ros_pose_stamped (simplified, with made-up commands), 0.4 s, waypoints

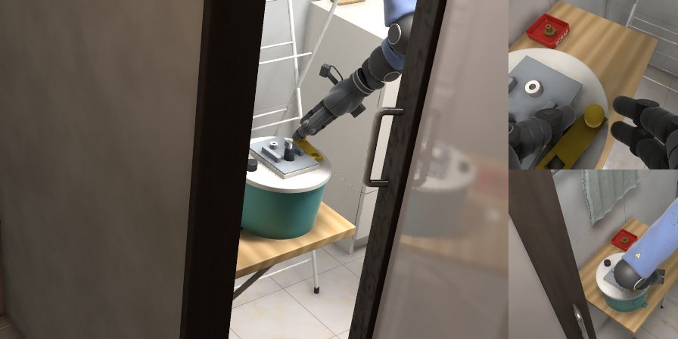R 698 -339 195, 36 -49 -80, -81 -59 0, 39, tips 0 -31 176, 15 31 178, -15 31 178. Base. Camera 1647 1129 1083, -42 -75 -50, -89 44 10
pose: {position: {x: 0.6977, y: -0.3393, z: 0.1947}, orientation: {x: 0.845, y: -0.430, z: 0.284, w: 0.143}}
gripper: {position: 0.0388}
thumb: {thumb_x: 0.0000, thumb_y: -0.0305, thumb_z: 0.1761}
index: {index_x: 0.0152, index_y: 0.0305, index_z: 0.1779}
middle: {middle_x: -0.0152, middle_y: 0.0310, middle_z: 0.1777}
base: {forward: 0.0000, left: 0.0000, turn_left: 0.000}

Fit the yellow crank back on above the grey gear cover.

pose: {position: {x: 0.6980, y: -0.3397, z: 0.1915}, orientation: {x: 0.845, y: -0.430, z: 0.284, w: 0.143}}
gripper: {position: 0.0310}
thumb: {thumb_x: 0.0000, thumb_y: -0.0253, thumb_z: 0.1747}
index: {index_x: 0.0152, index_y: 0.0256, index_z: 0.1769}
middle: {middle_x: -0.0152, middle_y: 0.0265, middle_z: 0.1773}
